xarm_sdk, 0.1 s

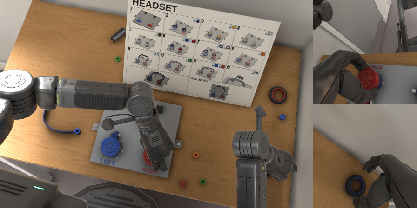R 334 -467 45, 0 0 -100, 0 -100 0, 68, tips 14 5 124, 23 88 126, 7 89 125, -10 40 66, -21 39 60. L 285 -127 40, -2 -1 -100, 78 62 -2, 50, tips 22 -13 124, 24 -78 125, 6 -78 125, -9 -40 59, -21 -39 54. Base. Camera 55 -177 1083, 35 7 -93, 21 -98 1
right.set_servo_cartesian([333.7, -466.9, 44.8, -180.0, 0.1, 0.2])
right.set_gripper_position(606)
right.move_thumb(14.4, 5.2, 124.3)
right.move_index(23.4, 88.4, 125.6)
right.move_middle(6.8, 88.9, 124.8)
right.move_ring(-9.7, 39.9, 66.0)
right.move_little(-21.5, 38.8, 59.6)
left.set_servo_cartesian([285.4, -127.3, 40.3, -178.8, -0.4, 128.3])
left.set_gripper_position(440)
left.move_thumb(21.5, -13.4, 124.3)
left.move_index(23.9, -78.1, 124.9)
left.move_middle(5.8, -78.1, 125.2)
left.move_ring(-9.4, -39.7, 58.5)
left.move_little(-21.0, -39.4, 53.5)
base.move(0.0, 0.0, 0.0)

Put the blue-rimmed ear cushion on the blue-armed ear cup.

right.set_servo_cartesian([333.8, -466.9, 44.7, -179.9, 0.0, 0.2])
right.set_gripper_position(607)
right.move_thumb(14.5, 5.0, 124.3)
right.move_index(23.2, 88.4, 125.5)
right.move_ring(-9.7, 39.8, 66.0)
right.move_little(-21.3, 38.8, 59.6)
left.set_servo_cartesian([284.9, -128.2, 41.0, -178.4, -0.2, 119.6])
left.set_gripper_position(307)
left.move_thumb(11.6, -28.5, 122.3)
left.move_index(23.6, -71.8, 124.1)
left.move_middle(6.5, -71.1, 123.8)
left.move_ring(-10.4, -40.8, 57.4)
left.move_little(-21.0, -40.4, 52.0)
